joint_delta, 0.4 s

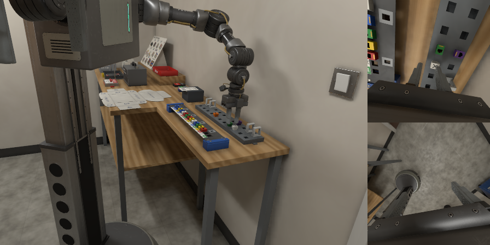R joints 4 131 -8 114 -68 36 116, 329 -560 448, 0 0 -100, 0 -100 0, 110. L joints 84 31 -118 86 -59 -2 91, 532 279 66, -1 0 -100, 82 58 -1, 32. Torso joints 916. Base. Camera 558 -823 479, -21 91 -37, 97 24 3

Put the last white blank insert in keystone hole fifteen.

R500499500501500499501500 L500492483458518520473500 T501 B500500500
